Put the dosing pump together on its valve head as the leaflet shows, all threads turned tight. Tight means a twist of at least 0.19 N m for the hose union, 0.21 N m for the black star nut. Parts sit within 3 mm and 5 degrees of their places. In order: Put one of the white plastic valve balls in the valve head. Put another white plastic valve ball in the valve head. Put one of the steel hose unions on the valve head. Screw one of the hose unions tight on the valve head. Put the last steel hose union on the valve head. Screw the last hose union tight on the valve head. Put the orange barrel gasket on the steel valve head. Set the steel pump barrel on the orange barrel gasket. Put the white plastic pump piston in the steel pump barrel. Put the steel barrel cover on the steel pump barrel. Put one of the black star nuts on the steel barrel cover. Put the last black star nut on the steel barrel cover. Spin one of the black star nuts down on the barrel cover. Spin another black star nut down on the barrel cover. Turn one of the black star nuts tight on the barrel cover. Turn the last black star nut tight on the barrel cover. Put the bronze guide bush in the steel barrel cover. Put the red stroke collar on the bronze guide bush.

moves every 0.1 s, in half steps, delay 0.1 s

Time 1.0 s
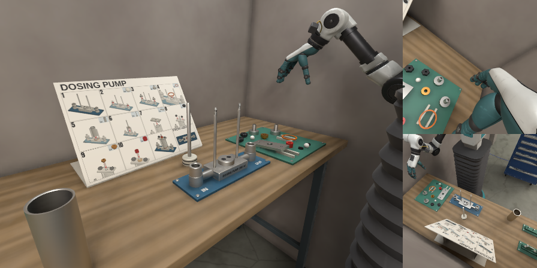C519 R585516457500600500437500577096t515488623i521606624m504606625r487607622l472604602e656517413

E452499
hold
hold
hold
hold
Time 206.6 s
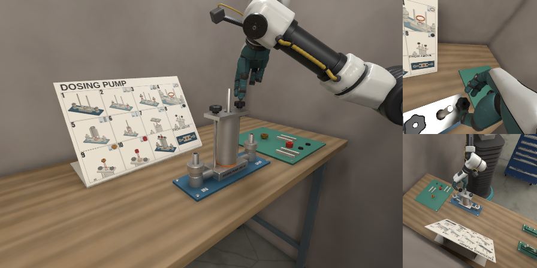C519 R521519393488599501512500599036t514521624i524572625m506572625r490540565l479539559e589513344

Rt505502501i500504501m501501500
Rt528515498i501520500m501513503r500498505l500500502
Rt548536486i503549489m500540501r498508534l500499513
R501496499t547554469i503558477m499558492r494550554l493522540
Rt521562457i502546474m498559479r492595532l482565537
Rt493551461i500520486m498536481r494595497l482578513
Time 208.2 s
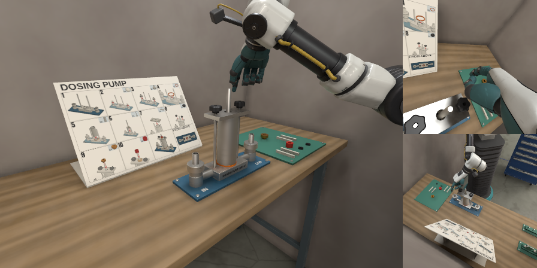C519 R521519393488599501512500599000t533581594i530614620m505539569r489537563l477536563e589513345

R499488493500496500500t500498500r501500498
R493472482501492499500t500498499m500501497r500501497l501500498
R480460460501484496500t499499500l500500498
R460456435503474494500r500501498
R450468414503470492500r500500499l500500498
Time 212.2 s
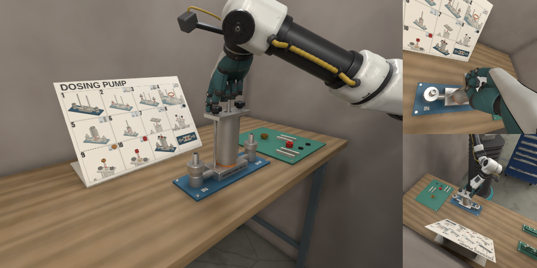C519 R507526367501600495483505598000t532578595i536608622m505540564r490538559l478537554e581511324

R534496483i493502500
R524496470i496499501
R508498466i496498501
R496498465i498495502
R483498469
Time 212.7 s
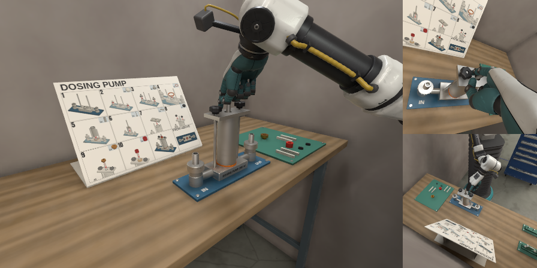C519 R513526364500600496484504599000t532578595i527619617m505540564r490538559l478537554e585513321

R474498475i501493503
R469498486i504491504
R463498497i508489505
R466498503i512491504
Ri514497502
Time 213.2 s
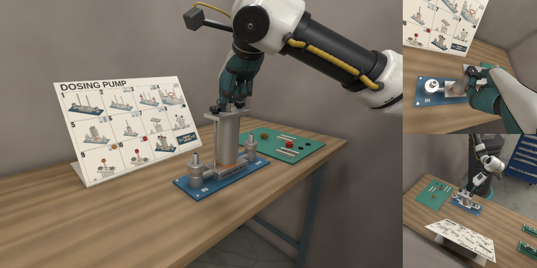C519 R509526360501600496487504599000t532578595i515607621m505540564r490538559l478537554e581510318

Ri509501500
Ri507503498
Ri501505498
Ri498506498
Ri497505499
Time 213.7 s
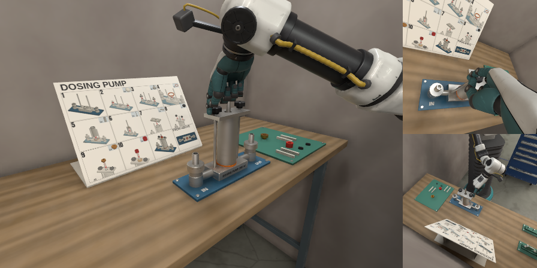C519 R506526361501600495484505599000t532578595i532605622m505540564r490538559l478537554e580510319

hold
R503496497i498502499
Ri498502499
Ri498502499
Ri497502500
hold
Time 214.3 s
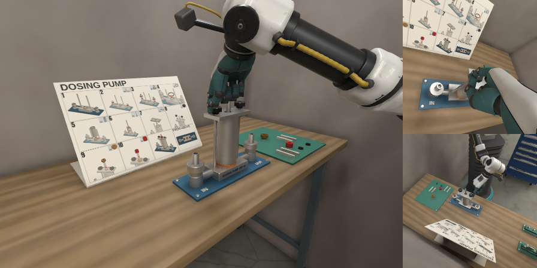C519 R506526361501600495483505598000t532578595i530609622m505540564r490538559l478537554e580510319

Ri497503499
R501496510
R499496521
R504496530i497504499
R513498532i497506498
R524498527
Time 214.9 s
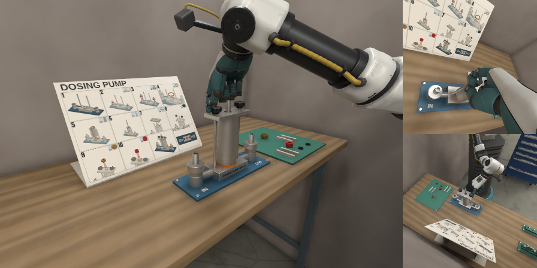C519 R505526364500600495482505598000t532578595i531608622m505540564r490538559l478537554e580509322

R534496517i494504498
R537496500
R534498486
R523498474i498499501
R513498470i502496502
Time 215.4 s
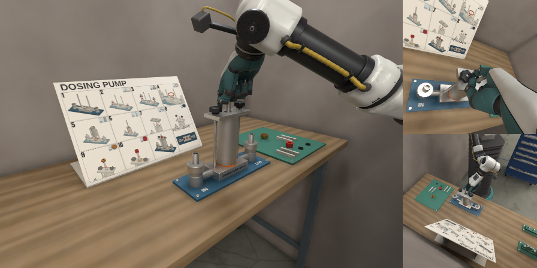C519 R512526366500600495484505599000t532578595i526614619m505540564r490538559l478537554e584513323

R498498467i501497502
R489498469i504495502
R479496476i503496501
R472496483i504497501
R467498496i505499500
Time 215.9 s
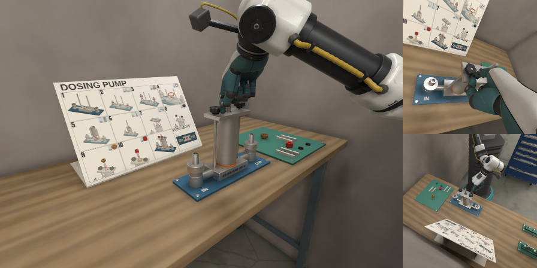C519 R511526360501600496485504599000t532578595i523607622m505540564r490538559l478537554e584513318

R469498509i505502499
R479496521i506503499
R489496528i506506498
R502496533
R511496531i502506498
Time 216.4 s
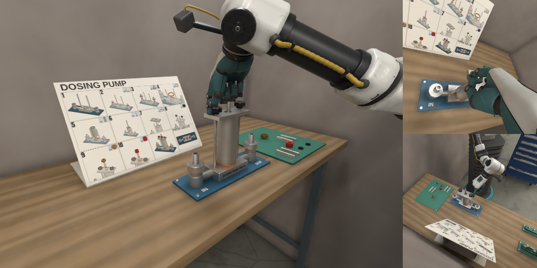C519 R505527363501600495483505599000t532578595i532605623m505540564r490538559l478537554e580510321

R523494525i499508497
R531494514i497507498
R535494501i495504499
R534498489500502500500i494500500
R525498477i494499501
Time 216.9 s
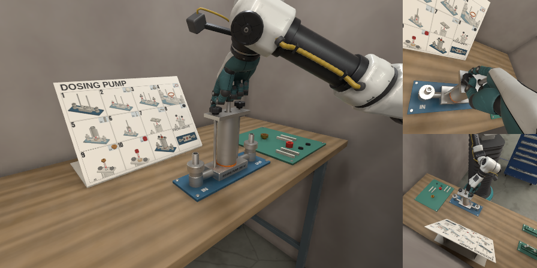C519 R510526367500600495483505598000t532578595i534617618m505540564r490538559l478537554e583512324

R515498470i496498501
R501498465i497495503
R491498466i499493503
R490498476i501491504
Ri502490504
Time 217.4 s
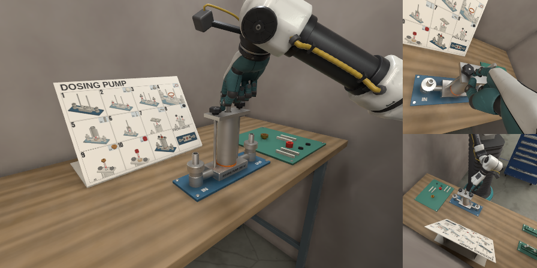C519 R513527361501600496485505599000t532578595i523618618m505540564r490538559l478537554e585513319

Ri504490504
Ri504492503
Ri504495502
Ri504497501
Ri504502499
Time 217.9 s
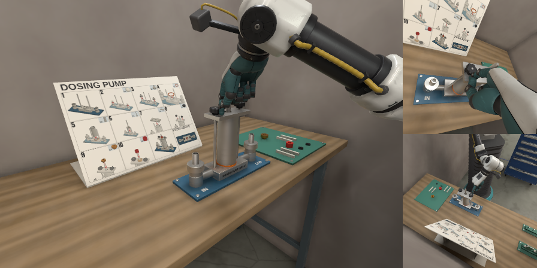C519 R512527360501600495484505599000t532578595i527604623m505540564r490538559l478537554e584513318

R493496496i501505498
R483496492i500504499
R476496496i500506498
R475496506
R480496517i501506498
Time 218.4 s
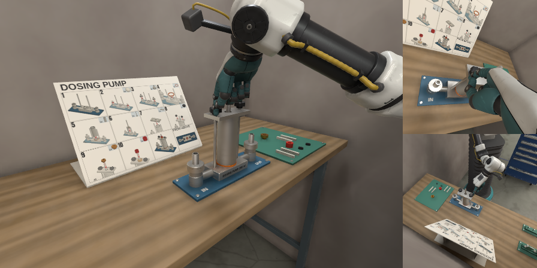C519 R508527360501600495484505599000t532578595i528605623m505540564r490538559l478537554e582511318

R487496527i502509497
R499496533
R510494532i499509497
R523494525i498508497
R533494515
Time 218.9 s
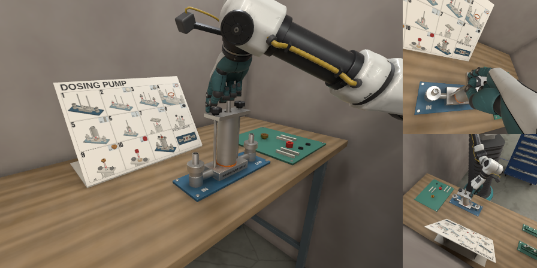C519 R506527366501600495483505598000t532578595i532612620m505540564r490538559l478537554e580510323

R535496501i496501499
R532496490i496499500
R528496477i498500500
R525496472i499497502
R518480476i499494503
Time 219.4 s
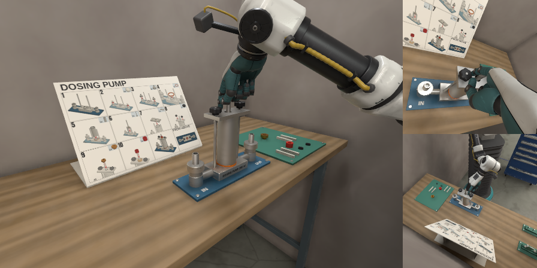C519 R513526365500600495484505599000t532578595i528618618m505540564r490538559l478537554e585513323

R510458487i501494503
R508432503504492501500
R514416511507480501500i501498501
R524418527511470503500
R534436542514466503500
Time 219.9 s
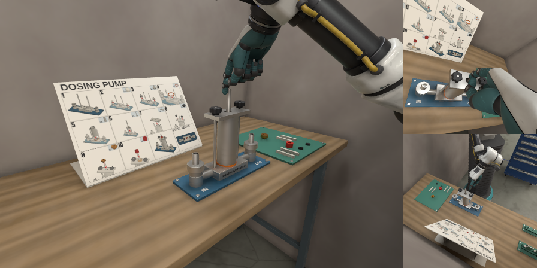C519 R516513365500600498475501597000t532578595i528610621m505540564r490538559l478537554e583512321

R545470559511468503500
R553500572508472503500
R560532576501478501500
R563554570496484499500
R555560552493490496500
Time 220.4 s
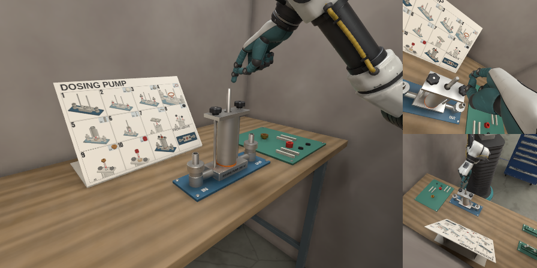C519 R528512382498600504453495588000t532578595i528610622m505540564r490538559l478537554e594518338

R541554532493494496500
R523548514
R508544500
R504528482
R508512466
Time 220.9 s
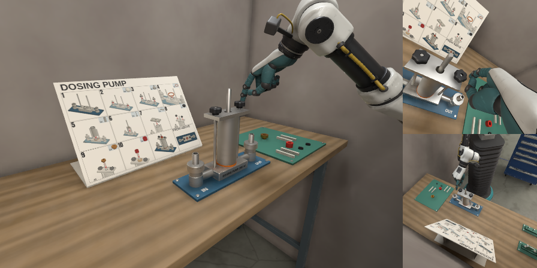C519 R536526388500600500449500586000t532578595i528610622m505540564r490538559l478537554e612523352

R507500459
R500498458i501500500
R489496463
R480496469
R472498480i504501499
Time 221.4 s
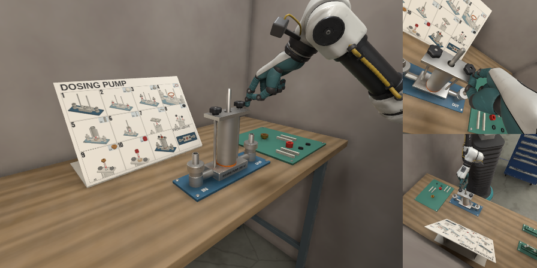C519 R536526379500600500450499587000t532578595i525609622m505540564r490538559l478537554e611526341

R466498492i504501499
R469498506i505503498
R475496517
R486496528
R496496533i501507497
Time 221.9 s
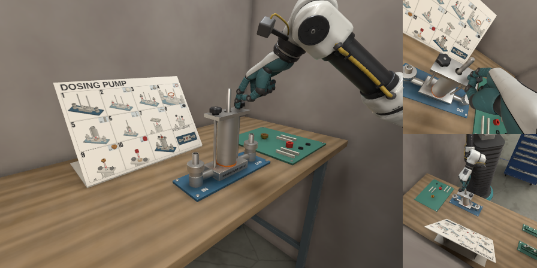C519 R529527379500600500449500586000t532578595i531605622m505540564r490538559l478537554e605524339

R507496533i501506498
R518496530i497506498
R530494518i495504499
R534494506i494504499
R532494490i494502500
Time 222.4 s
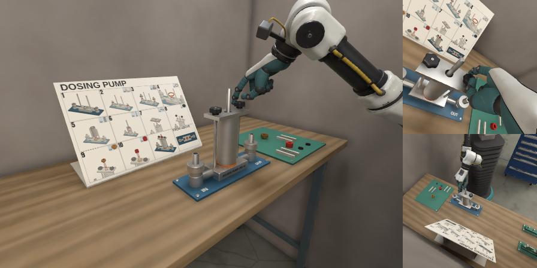C519 R532527386500600500449500586000t532578595i533616618m505540564r490538559l478537554e608523347

R527496479
R515498470i497497502
R506498466i499494503
R500498472i500492504
Ri503491504
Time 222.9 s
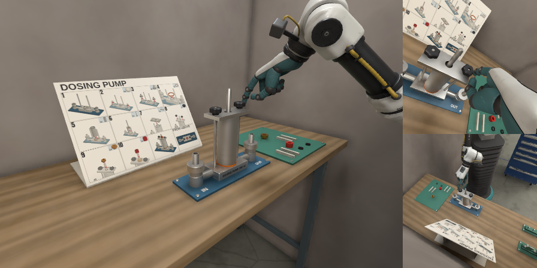C519 R536526381499600500450499587000t532578595i524620617m505540564r490538559l478537554e611525344

Ri505491504
Ri505490504
Ri505491503
hold
R494498494i505498501
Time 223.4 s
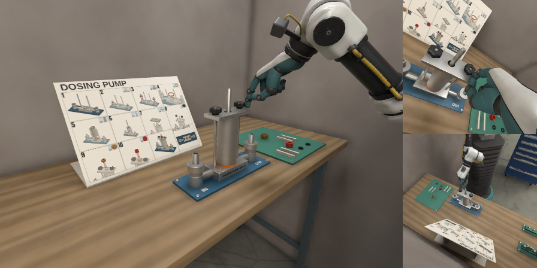C519 R536526380499600500450499587000t532578595i526605623m505540564r490538559l478537554e611526341

R487498487i503503499
R480496483i500505499
R476496487i499505498
R475496497
R475498511
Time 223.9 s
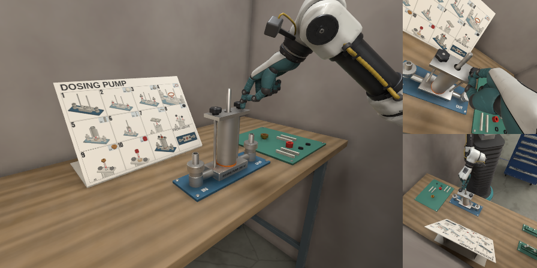C519 R532527377500600500449500586000t532578595i528605623m505540564r490538559l478537554e607525338

R480498523i501506498
R490498533
R503496534i499508497
R514496531i498509497
R526496525i497508497
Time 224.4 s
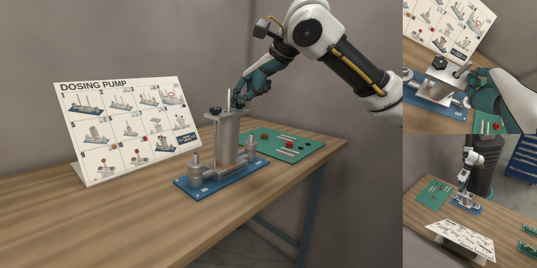C519 R528527382500600500448500586000t532578595i533606622m505540564r490538559l478537554e606523343

R535496513i496503499
R534496497i495501500
R528496483i494500500
R520498474i495498501
R510498467i497496502
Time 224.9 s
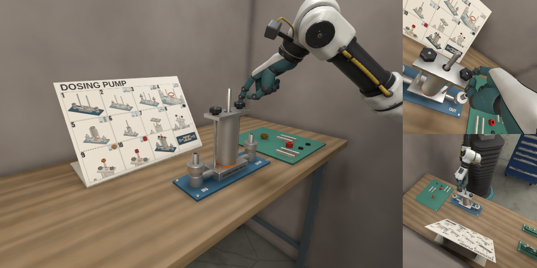C519 R535527384499600500449499586000t532578595i527620617m505540564r490538559l478537554e611524347

R500498466i499493503
R490498468i502492504
R479498473i504492504
R470498482i507493504
R465498496i509494503
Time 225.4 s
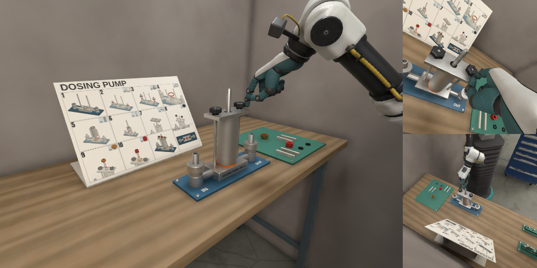C519 R535527378499600501451499587000t532578595i520609622m505540564r490538559l478537554e609526339

R469498511i508498501
R476498524i504498500
R489498531i504502499
R503498534i502505498
R514496531i501507498
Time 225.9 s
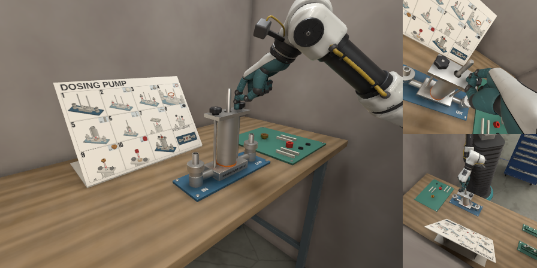C519 R528527381500600500449500586000t532578595i532598625m505540564r490538559l478537554e605524341

R524496527i498509498
R533496518i494509498
R538494507i491508498
R538494490i489502500
R531496474i492497502
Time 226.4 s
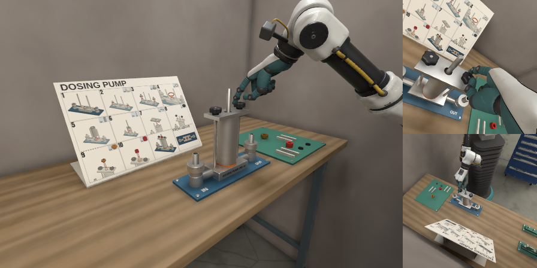C519 R533527386500600500448500586000t532578595i533618617m505540564r490538559l478537554e610524348

R513498465i494494503
R497498463i497492504
R484498468i498491504
R477500475
R470500485i504495502
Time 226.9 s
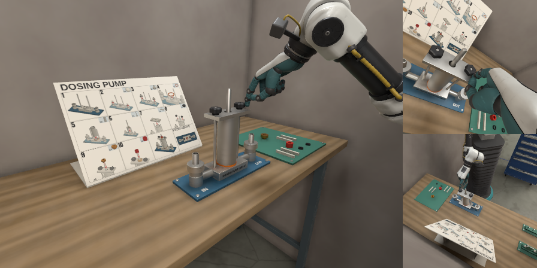C519 R535527379500600501450499587000t532578595i520610621m505540564r490538559l478537554e610526340

R467498496i506499500
R472498511i505501500
R479498524i504502499
R489498531i504504499
R502498535i504508498
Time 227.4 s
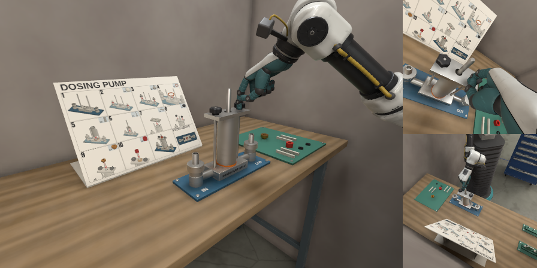C519 R529527379499600500449500586000t532578595i528598625m505540564r490538559l478537554e605524339

R514498534i501509497
R526498528i500511497
R534496517i496510497
R538494504i493506498
R534496486i493502500
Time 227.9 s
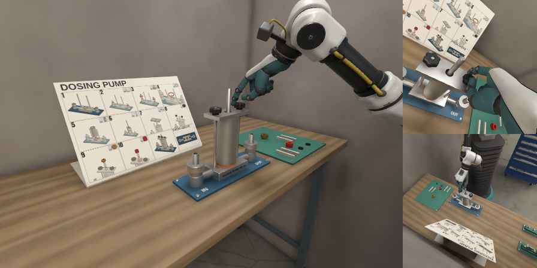C519 R532527386499600500448499586000t532578595i536616618m505540564r490538559l478537554e609523348

R525496477i494497502
Ri494494503
hold
Ri498492504
Ri499491504
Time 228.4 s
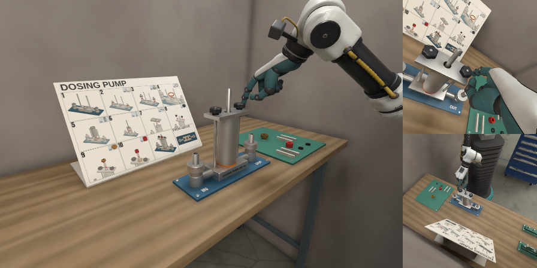C519 R536527383499600501450499586000t532578595i526618618m505540564r490538559l478537554e612525346

Ri500490504
hold
R501498496i502493502
Ri502497501
R506498500i503498501
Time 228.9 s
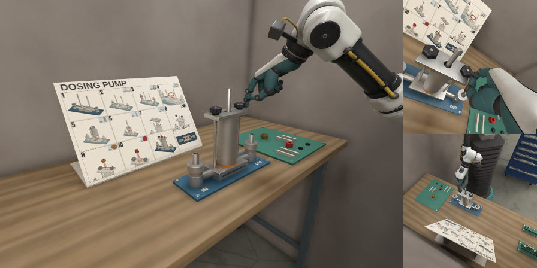C519 R536527383500600500450499586000t532578595i525607622m505540564r490538559l478537554e612525346

R510494501
R510482501i504499500
R506468500i502503499
R501462499i501504499
R500466497i500504499
